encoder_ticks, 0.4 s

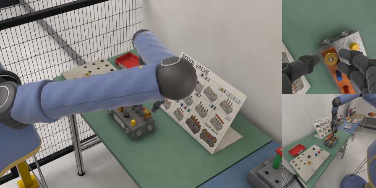R joints 124 51 -125 125 -73 12 15, 618 -308 116, 0 0 -100, -82 57 0, 35, tips 0 -29 176, 15 28 178, -15 28 178. Torso joints 670. Base. Camera -191 -1191 1174, 51 59 -63, 75 -66 0
3454,2631,631,3475,1221,2185,2217,35,0,-29,176,15,28,178,-15,28,178,670,0,0,2048

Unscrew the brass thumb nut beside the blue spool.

3457,2632,620,3477,1234,2180,2217,35,0,-29,177,15,27,178,-15,28,178,670,0,0,2048
